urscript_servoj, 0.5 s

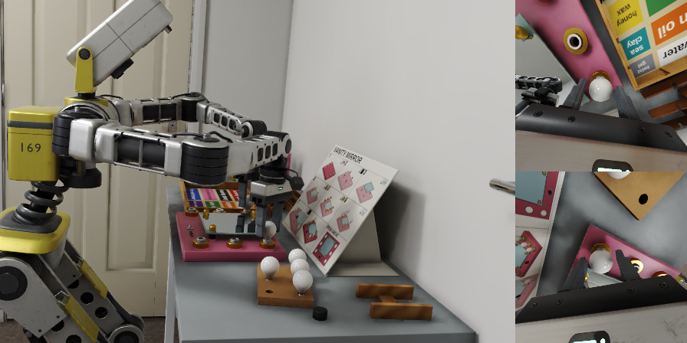R joints 87 36 -86 90 -93 92 103, 489 -164 72, 0 0 -100, -76 -65 0, 52. L joints 98 26 -102 87 -82 82 -163, 485 100 73, 0 0 -100, 67 74 0, 52. Torso joints 310. Base. Camera 205 -1303 430, 21 96 -18, 98 -19 8
servoj([1.5115, 0.6363, -1.4970, 1.5717, -1.6200, 1.6100, 1.7919]) # right
rq_move(135) # right
servoj([1.7159, 0.4566, -1.7856, 1.5189, -1.4320, 1.4289, -2.8394]) # left
rq_move(135) # left
set_torso([0.310])
set_base([0.000, 0.000, 0.0000])

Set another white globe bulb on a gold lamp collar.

servoj([1.6129, 0.6372, -1.4417, 1.5576, -1.5410, 1.7245, 1.6731]) # right
rq_move(121) # right
servoj([1.8245, 0.4656, -1.7701, 1.5507, -1.3417, 1.5017, -2.7337]) # left
set_torso([0.309])
